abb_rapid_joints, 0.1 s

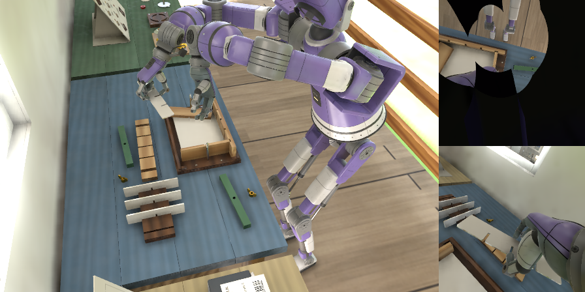R joints 107 56 -79 101 71 -62 41, 574 -189 176, -3 15 -99, 98 17 0, 22, tips 16 21 106, 17 72 108, 6 44 65, -10 42 58. L joints 138 1 -108 87 99 -99 -63, 489 25 247, 61 66 -43, 46 15 88, 26, tips 15 -26 124, 23 -67 125, 6 -68 126, -10 -41 66. Torso joints 455. Base. Camera 749 875 946, -26 -68 -69, -93 37 0
T_ROB_R: MoveAbsJ [106.5,55.6,-78.6,101.2,71.4,-62.2,41.3], vmax, fine, tool0;
T_ROB_R: g_MoveTo 22.1;
T_ROB_R: Set_thumb [16.3,21.2,106.4];
T_ROB_R: Set_index [17.2,72.2,107.9];
T_ROB_R: Set_middle [6.1,44.3,64.7];
T_ROB_R: Set_ring [-10.0,41.9,57.7];
T_ROB_L: MoveAbsJ [138.2,1.3,-107.8,86.7,99.2,-99.4,-62.6], vmax, fine, tool0;
T_ROB_L: g_MoveTo 26.4;
T_ROB_L: Set_thumb [14.9,-26.1,124.1];
T_ROB_L: Set_index [23.5,-67.5,125.2];
T_ROB_L: Set_middle [6.3,-67.5,125.8];
T_ROB_L: Set_ring [-9.6,-40.5,66.4];
Set_torso [455.0];
Set_base [0.0,0.0,0.0];

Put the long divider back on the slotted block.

T_ROB_R: g_MoveTo 7.5;
T_ROB_R: Set_thumb [15.6,24.7,104.9];
T_ROB_R: Set_index [17.1,67.9,106.4];
T_ROB_R: Set_middle [6.1,44.4,64.8];
T_ROB_R: Set_ring [-10.0,41.6,58.0];
T_ROB_L: MoveAbsJ [138.8,0.0,-107.5,91.5,94.2,-96.6,-64.2], vmax, fine, tool0;
T_ROB_L: Set_thumb [15.1,-26.0,124.1];
T_ROB_L: Set_middle [6.3,-67.5,125.9];
T_ROB_L: Set_ring [-9.6,-40.8,65.6];
Set_base [0.1,0.1,0.0];
